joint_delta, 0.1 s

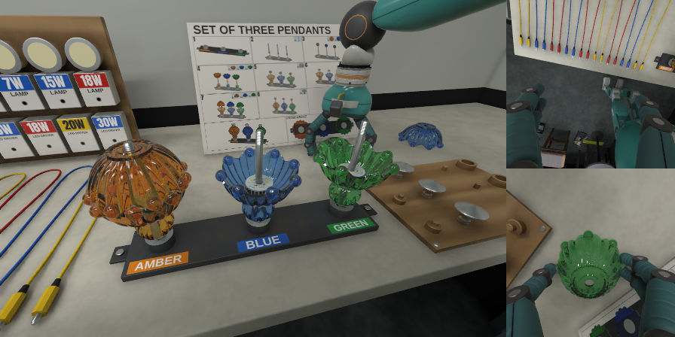R joints 81 63 -85 76 93 -69 -10, 539 -332 17, 0 0 -100, 75 66 -1, 91, tips 0 -59 145, 12 49 147, -12 50 147. L joints 11 125 10 117 -55 82 -55, 335 372 292, 0 0 -100, 7 -100 0, 126, tips 0 75 145, 12 -74 147, -12 -74 147. Torso joints 470. Base. Head -18 32. Camera 193 -27 242, 80 -26 -53, -31 -95 0

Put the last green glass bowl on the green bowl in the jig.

R505503503502502492500485t500515501i500487500m500489500 B500500500
